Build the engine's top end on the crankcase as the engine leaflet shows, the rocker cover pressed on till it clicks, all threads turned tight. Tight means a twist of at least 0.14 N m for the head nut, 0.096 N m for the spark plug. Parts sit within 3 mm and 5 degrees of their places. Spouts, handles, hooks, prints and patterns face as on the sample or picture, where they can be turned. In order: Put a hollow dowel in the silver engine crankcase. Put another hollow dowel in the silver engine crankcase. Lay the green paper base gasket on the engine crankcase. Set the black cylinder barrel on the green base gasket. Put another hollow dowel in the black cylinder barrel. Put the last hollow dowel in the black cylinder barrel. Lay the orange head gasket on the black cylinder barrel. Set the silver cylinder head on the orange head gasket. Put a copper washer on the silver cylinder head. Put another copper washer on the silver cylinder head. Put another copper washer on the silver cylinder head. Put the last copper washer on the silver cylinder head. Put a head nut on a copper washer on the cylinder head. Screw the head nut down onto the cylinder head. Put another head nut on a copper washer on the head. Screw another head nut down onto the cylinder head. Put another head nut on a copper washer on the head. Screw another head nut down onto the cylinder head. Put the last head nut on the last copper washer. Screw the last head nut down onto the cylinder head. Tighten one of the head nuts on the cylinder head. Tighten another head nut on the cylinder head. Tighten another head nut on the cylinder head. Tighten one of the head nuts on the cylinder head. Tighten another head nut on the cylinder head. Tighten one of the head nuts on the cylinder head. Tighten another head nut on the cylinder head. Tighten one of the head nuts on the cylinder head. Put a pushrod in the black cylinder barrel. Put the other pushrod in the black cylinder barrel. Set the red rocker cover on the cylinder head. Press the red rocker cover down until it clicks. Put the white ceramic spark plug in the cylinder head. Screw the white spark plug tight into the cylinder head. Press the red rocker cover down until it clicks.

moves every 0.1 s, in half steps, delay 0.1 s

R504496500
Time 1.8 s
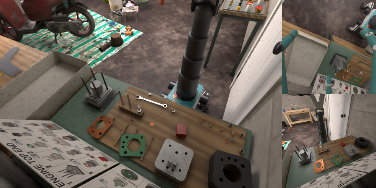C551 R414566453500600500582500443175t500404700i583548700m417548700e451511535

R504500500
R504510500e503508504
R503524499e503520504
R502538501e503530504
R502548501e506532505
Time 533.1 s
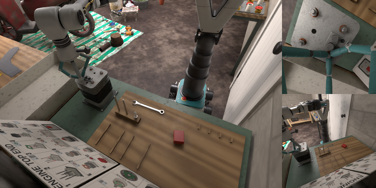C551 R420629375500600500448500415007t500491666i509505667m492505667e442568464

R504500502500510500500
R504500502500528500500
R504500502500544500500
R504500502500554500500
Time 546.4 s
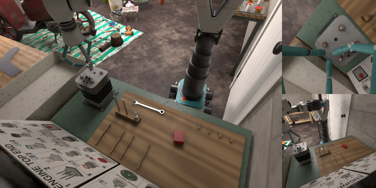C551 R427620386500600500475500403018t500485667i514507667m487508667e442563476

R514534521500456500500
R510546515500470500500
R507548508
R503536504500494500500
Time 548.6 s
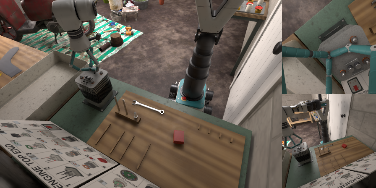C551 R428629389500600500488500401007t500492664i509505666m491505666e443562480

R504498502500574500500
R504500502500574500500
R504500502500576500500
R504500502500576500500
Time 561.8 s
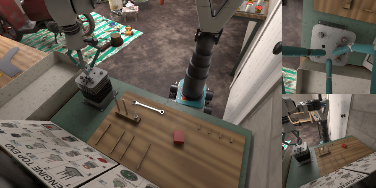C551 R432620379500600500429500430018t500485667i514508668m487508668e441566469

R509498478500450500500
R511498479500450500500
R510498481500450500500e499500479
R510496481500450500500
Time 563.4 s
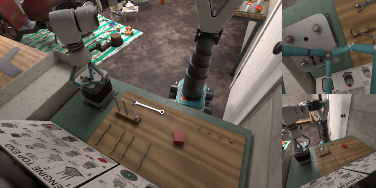C551 R435629367500600500517500401018t500485667i514508668m487508668e442571457

R504500502
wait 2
R502500501
R502502501t500502501i497498500m502499500
Rt500504501i495497500m504497500
Rt500504501
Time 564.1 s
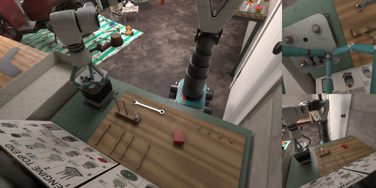C551 R435630367500600500517500401017t500486667i513508668m487508668e442571457

Rt500505501i495497500m504497500
Rt500505500i495497500m505497500
Rt500505500
Rt500506500i494497499m506497499
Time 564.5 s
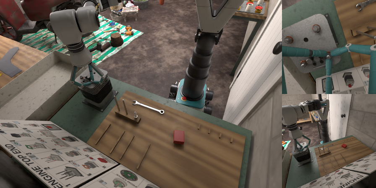C551 R435629367500600500517500401010t500489668i510505669m489506669e442571457

Rt500506496i492496495m507496495
Rt500516489i481489486m519489486
Rt500524481i471483476m529483476
Rt500505498i493496496m508495496
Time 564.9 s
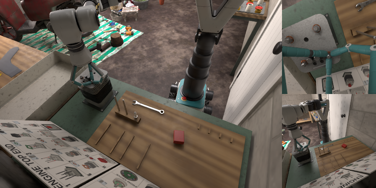C551 R435629367500600500517500401007t500492666i508505667m490506667e442571457

Rt500513494i482489486m519489488
Rt500518489i472483476m528484479
Rt500520486i470483473m529483476
Rt500520487m529483477
Ri470482474
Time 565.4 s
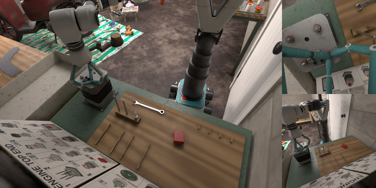C551 R435629367500600499517499401005t500495661i509505668m491506666e442571458

hold
hold
hold
hold
hold
hold
hold
hold
hold
hold
Ri470483474
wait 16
Rm529482477
hold
hold
Ri470483474
Ri470483474
Ri470483475
hold
R505510498502502501500
R505510498503520499500
R505510498503540499500
R505510498503556499500
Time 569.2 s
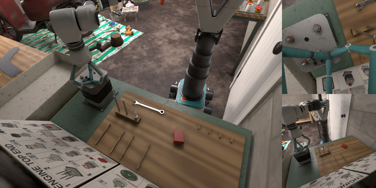C551 R435629367500600499514499401005t500495661i509506668m491506666e442571458

R505510498503564499500
R505510498503566499500
R504510497503566499500
R504510497502566501500
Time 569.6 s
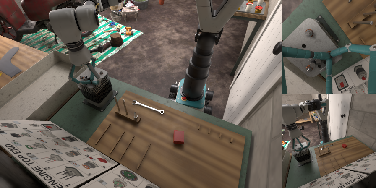C551 R435629367500600499482499402005t500495661i509506668m491506666e442571458

R504510497502566501500m528482478
R505510498503566499500e500500496
R506510497503564499500
R505510496503546499500
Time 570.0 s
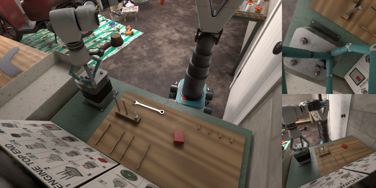C551 R435629367500600499448499415005t500495661i510506668m492506666e442571458

hold
R505510496503512499500i468483474
hold
hold
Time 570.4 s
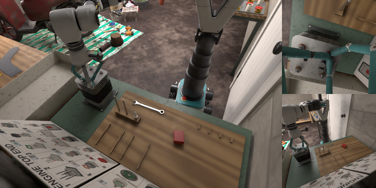C551 R435629367500600499432499427005t500495661i510505668m492506666e442571458

hold
hold
hold
hold
hold
hold
hold
Ri468484474
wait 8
Rt500514491i476488483m521486485
Rt500504498i492496496m507495497
Rt500499500i500500501m500500501
R504510497t500499500i501501500m500501500
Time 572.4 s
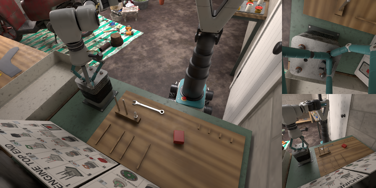C551 R435629367500600499431499427005t500495661i509505669m491506667e442571458

Rt500498500i503502500m499501500
Rt500498501i503502500m498501500
Rt500497502m498501501
Rt500497502
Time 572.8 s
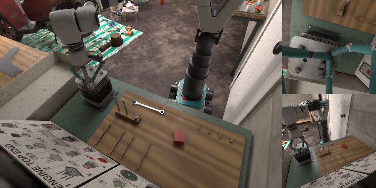C551 R435629367500600500431500427009t500493660i512507668m490507666e442571457

Rt500498502
R504502500t500499501i501500500
R504500502t500501500
Rt500500501i502501501m499500501
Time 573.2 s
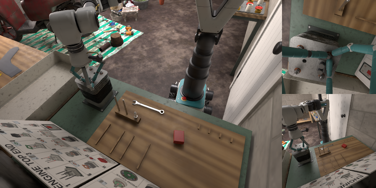C551 R435630366500600500431500427014t500489662i513507668m489508666e442571457

Rt500498503i501501500
hold
Rt500497504m499500501
hold
Rt500498502
R504498502500478500500m499499501
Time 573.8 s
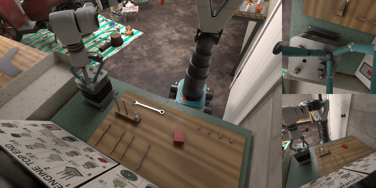C551 R435630366500600500431500427017t500486666i514508668m488509667e442571457

R504498502500444500500
R504498502500414500500i500499500
R504498502500398500500
R504498502500394500500
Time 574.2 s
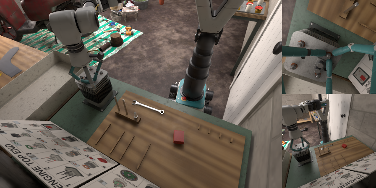C551 R435630367500600500450500413018t500485667i514508668m487508668e442571457

R504498502500392500500
R504500500500412500500
R504502500500444500500
hold
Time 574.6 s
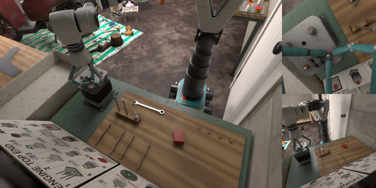C551 R435630367500600500506500400018t500485667i514507668m487507667e442572457

Rt500499501
hold
Ri499500500
Rt500504501i495498500m504497500
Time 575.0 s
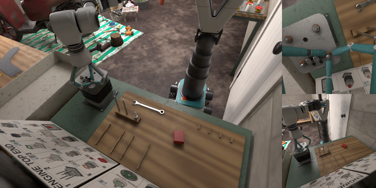C551 R435630367500600500517500402018t500485667i514507668m487508668e442572457

hold
Rt500504501i495497500m504497500
Rt500501500i499499499m502499499
Rt500508495i490494494m511494494
Rt500503500i498499500m503498500
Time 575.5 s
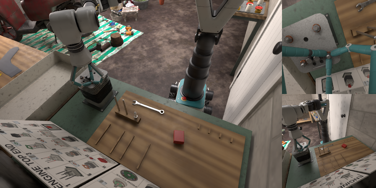C551 R435629367500600500517500402011t500488668i510506668m490506668e442572457

Rt500505497i493496496m507496496
Rt500510494i486492491m513492491
hold
Ri487492492m514493492
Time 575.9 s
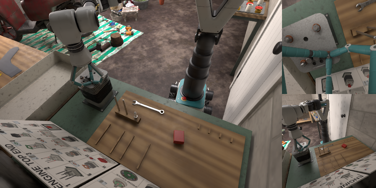C551 R435629367500600500517500402007t500491665i508505666m491505667e442572457

R504502502500514500500m515492492
R504502502500534500500t500510494i486492491m515492490
R504502502500552500500t500511494i485491490m516491490e500496504
R504502500500562500500
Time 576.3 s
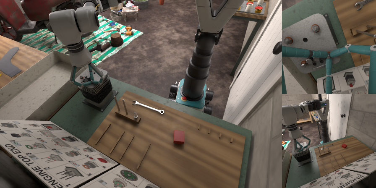C551 R435629367500600500511500401007t500491664i508505666m491505667e442572457

R504502500500564500500t500512494i484490489m517490489
R503504499500566500500i483489489m518489488
R503504499500566500500t500512494i482489487m519488486
R503504499500568500500t500513494i482488487m520488486
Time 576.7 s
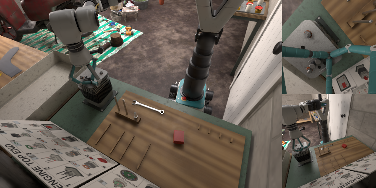C551 R435629367500600500478500403007t500492663i508506667m490506667e442571457

R503504499500556500500i481488486m520488485
Rt500514493i479488485m520487484
Rm521486484
R503504499502508501500t500515492i478487484m521486483
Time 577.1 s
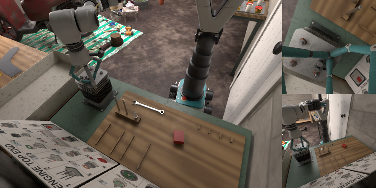C551 R435629367500600500450500414007t500492663i509505667m491507667e442571458

hold
hold
hold
R503504499500524500500i478487484m522485483
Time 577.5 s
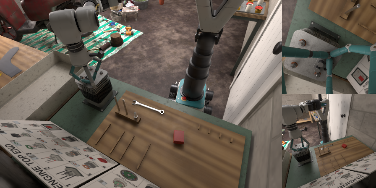C551 R435629367500600500447500415007t500492663i509505667m491506667e442571457

R503504499500542500500m522486483
R503504499500540500500t500515492
hold
hold
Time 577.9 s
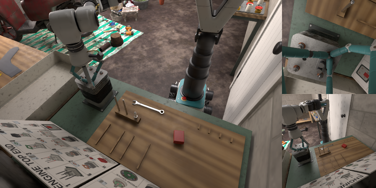C551 R435629367500600500436500424007t500492663i508505666m491507667e442572457

Rt500512494
hold
Rm523487484
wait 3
Rt500512495i478488484m523487483
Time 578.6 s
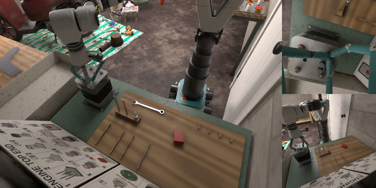C551 R435629366500600499432499426005t500494661i508505666m491506667e442572457

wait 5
Ri478489484
Rm523488483
hold
Rt500511496i477489484
Rm524488483
hold
hold
Ri477489483
Rt500506498i486493492m514493492
Rt500501500i498499500m502499500
Rt500499500i500500501m500500501
Rt500498500i501501500m499501500
R502508501t500498500i502501500m498501500
Rt500498501i502501500
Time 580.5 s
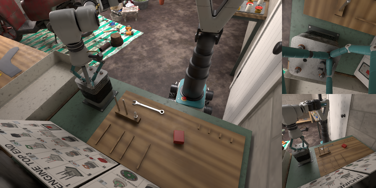C551 R435629367500600500432500427007t500492661i508505667m490507667e442572457

R502504501500502500500i502501500
Rt500498502i503501500m498500501
Rt500497504
R502498501t500496504i502501501
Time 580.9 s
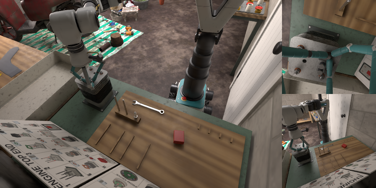C551 R435630367500600500432500427012t500490662i511507667m489508667e442572457

Rt500497504
Rt500498502
hold
R504498502t500499501
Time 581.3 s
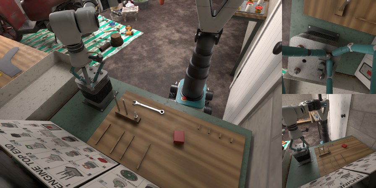C551 R435630366500600500432500427017t500486667i513507668m488509667e442572457

R504498502500496500500
R504498502500470500500
R504498502500436500500
R502500501500410500500
R502500501500396500500e499494502
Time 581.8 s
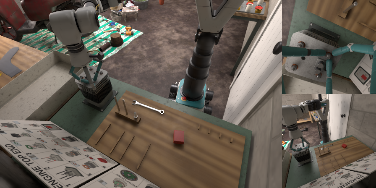C551 R435630367500600500448500415017t500485667i513507668m487508667e442572457

R502500501500392500500
R502500501500394500500
R504500502500420500500
R503500504
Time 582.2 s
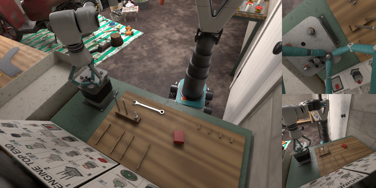C551 R435630367500600500504500400017t500485667i513507668m487508667e442571457

R503500504
R503500504
hold
hold
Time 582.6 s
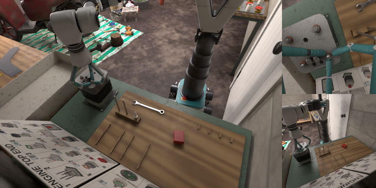C551 R435630367500600500517500401017t500485667i513507668m487508668e442571458

Rt500501501i498499500m502499500
Rt500504501i496497500m504497500
Rm504497500
Rt500504501i496497500m505497500
Rt500505500i495498500
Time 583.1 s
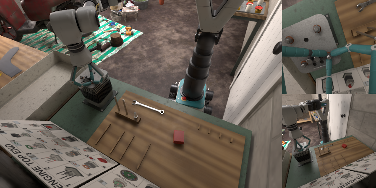C551 R435629367500600500517500401011t500488668i510505668m489507668e442571458

Rt500505500i495498500m505497499
Rt500506499i494497499m506497499
R506504501500500500500
R506504501t500506500i494497499m505496499
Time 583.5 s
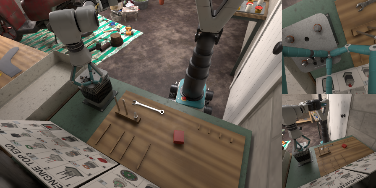C551 R435629367500600500517500401006t500492668i508504669m491506668e442571458

Rt500505500
hold
Ri495497498
hold
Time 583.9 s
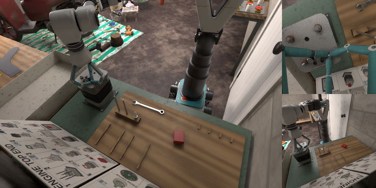C551 R435629367500600500518500402005t500493669i507504669m490506669e442571458

hold
Rt500510493i488494492m511494493
Rt500518486i478488483m522488484
R504506500500504500500t500525479i470483474m530483475
R504504500500516500500m530483477
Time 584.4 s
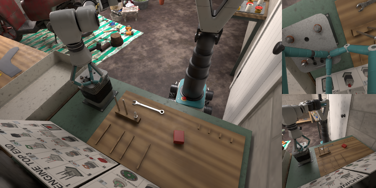C551 R435629367500600500518500402004t500494667i507503668m490506667e442571458

R504502500503530499500t500524481i471484476m530483479
R504502500503544499500m529483485
R506502501504548500500m526485487
R506502501504538500500m525485487
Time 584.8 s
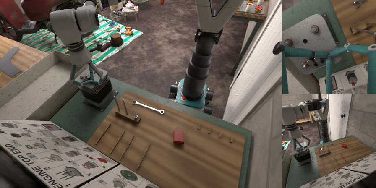C551 R435630367500600498506498400002t500495667i508503667m493505661e442571459

R506502501504524500500
Rm525484487
Ri469485476
hold
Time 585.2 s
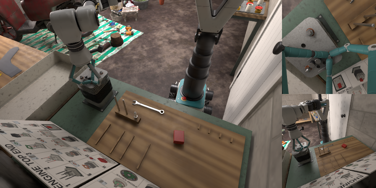C551 R435630367500600498491498400002t500495667i508503667m493505661e442571459

hold
hold
R506502501506516501500
R506502501506528501500
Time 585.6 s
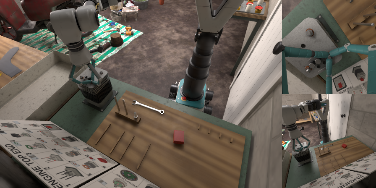C551 R435630367500600498489498401002t500495667i508503668m493505661e442571459

R507502499506540501500
R507502499506542501500i469484476
R505502498505532498500
hold
